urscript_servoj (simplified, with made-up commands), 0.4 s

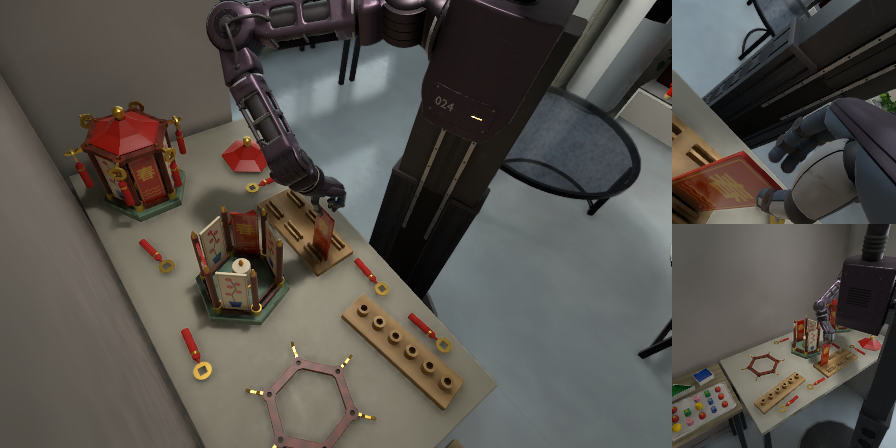R joints 66 62 -115 119 98 -58 -118, 226 -181 203, 6 16 -98, -94 33 0, 22, tips 13 22 104, 20 56 106, 5 56 106, -9 33 56, -18 33 50. Torso joints 882. Base. Camera 764 79 910, -57 -24 -78, -53 84 12
servoj([1.1490, 1.0762, -2.0015, 2.0755, 1.7112, -1.0085, -2.0572])
rq_move(186)
set_thumb([0.013, 0.022, 0.104])
set_index([0.020, 0.056, 0.106])
set_middle([0.005, 0.056, 0.106])
set_ring([-0.009, 0.033, 0.056])
set_little([-0.018, 0.033, 0.050])
set_torso([0.882])
set_base([0.000, 0.000, 0.0000])

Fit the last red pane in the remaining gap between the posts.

servoj([1.0992, 1.0424, -2.0042, 2.0082, 1.7071, -0.9761, -2.0946])
rq_move(223)
set_thumb([0.013, 0.028, 0.104])
set_index([0.020, 0.050, 0.106])
set_middle([0.005, 0.050, 0.106])
set_ring([-0.009, 0.033, 0.055])
set_little([-0.017, 0.033, 0.050])
set_base([0.000, 0.000, -0.0002])
